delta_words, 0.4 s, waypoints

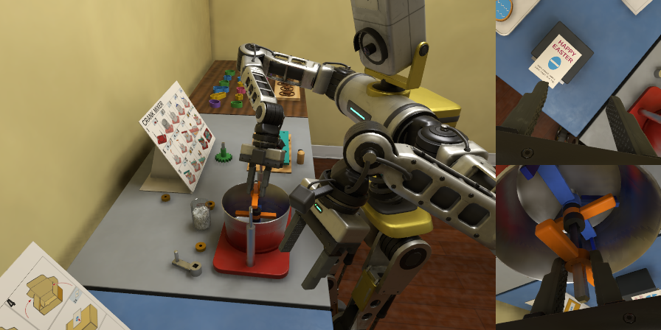R 22 543 767, -17 89 -42, 93 0 -36, 26. L 78 406 382, -37 92 -7, -39 -8 92, 64. Base. Camera 705, 0 52 86, 100 0 0

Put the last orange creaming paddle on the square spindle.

R down 43 away 1 close 26 L right 0 B500500500
